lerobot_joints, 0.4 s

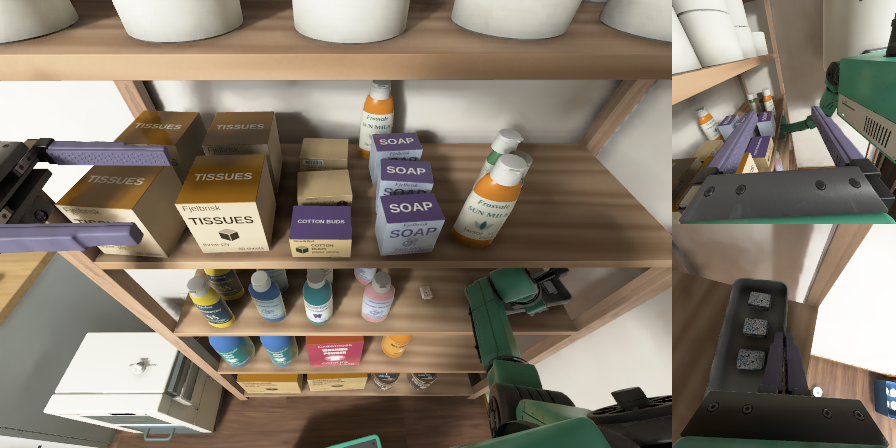R joints 6 14 22 60 -34 -59 -95, 342 -588 41, -2 -67 -74, -100 3 1, 3. L joints 27 40 2 106 -49 89 -55, 348 108 563, -13 -99 -7, -99 13 -7, 80. Torso joints 945. Camera 130 -17 734, 64 -14 -75, -21 -98 0
{"right_j1.pos": 6.2, "right_j2.pos": 13.9, "right_j3.pos": 21.7, "right_j4.pos": 59.5, "right_j5.pos": -34.1, "right_j6.pos": -59.2, "right_j7.pos": -95.5, "right_grip.pos": 4, "left_j1.pos": 26.7, "left_j2.pos": 40.2, "left_j3.pos": 1.7, "left_j4.pos": 106.2, "left_j5.pos": -48.9, "left_j6.pos": 89.1, "left_j7.pos": -54.5, "left_grip.pos": 100, "t1.pos": 944.5}

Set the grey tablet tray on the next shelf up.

{"right_j1.pos": 3.4, "right_j2.pos": 10.8, "right_j3.pos": 21.3, "right_j4.pos": 65.3, "right_j5.pos": -36.0, "right_j6.pos": -62.1, "right_j7.pos": -94.6, "right_grip.pos": 0, "left_j1.pos": 26.6, "left_j2.pos": 40.2, "left_j3.pos": 1.8, "left_j4.pos": 106.3, "left_j5.pos": -48.9, "left_j6.pos": 89.1, "left_j7.pos": -54.5, "left_grip.pos": 100, "t1.pos": 944.6}
